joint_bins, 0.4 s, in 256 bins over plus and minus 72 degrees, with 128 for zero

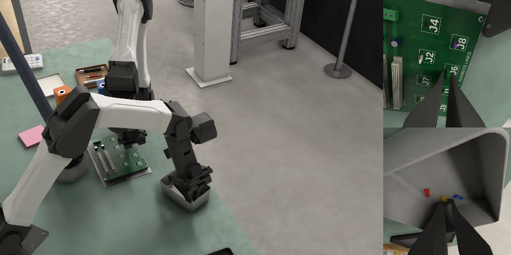R joints 54 39 76 60 120 83, 365 35 18, 44 -23 -87, 50 87 3, 12. L joints 68 -12 134 57 92 30, 108 136 36, 4 0 -100, 62 78 3, 10. Camera 720 -691 916, -34 70 -63, 90 44 0

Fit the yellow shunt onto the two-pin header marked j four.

128 128 128 130 128 128 39 128 128 128 128 128 128 35
